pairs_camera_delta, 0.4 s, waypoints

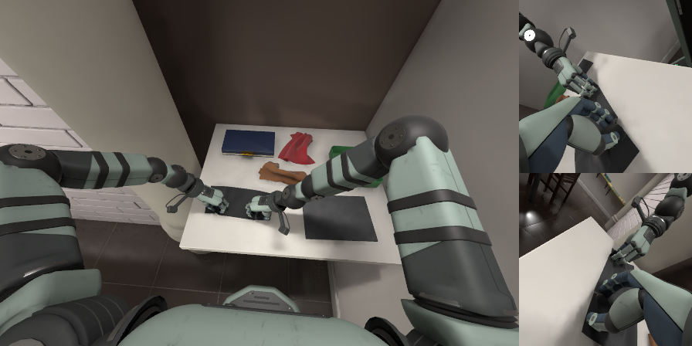R -2 151 701, -2 58 81, -95 -26 17, 36, tips 13 15 104, 20 64 105, 5 64 105, -9 34 56. L -154 130 716, 2 58 82, -99 -8 8, 15, tips 13 -28 103, 20 -56 105, 5 -54 104, -8 -35 49. Base. Head 5 54. Camera 671, 0 -58 -81

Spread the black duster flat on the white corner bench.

R: position x=+5 y=+1 z=+0 rotation rx=-0.1 ry=-2.2 rz=-3.0 grip=+1 thumb thumb_x=+0 thumb_y=+0 thumb_z=+0 index index_x=+0 index_y=-1 index_z=+0 middle middle_x=+0 middle_y=+0 middle_z=+0 ring ring_x=+0 ring_y=+0 ring_z=+0 | L: position x=-7 y=+0 z=+1 rotation rx=+0.4 ry=-0.1 rz=+0.0 grip=+2 thumb thumb_x=+0 thumb_y=+3 thumb_z=+1 index index_x=+0 index_y=+2 index_z=+0 middle middle_x=+0 middle_y=-1 middle_z=+1 ring ring_x=+0 ring_y=+0 ring_z=+3 | base forward=+0 left=+0 turn_left=+0.0
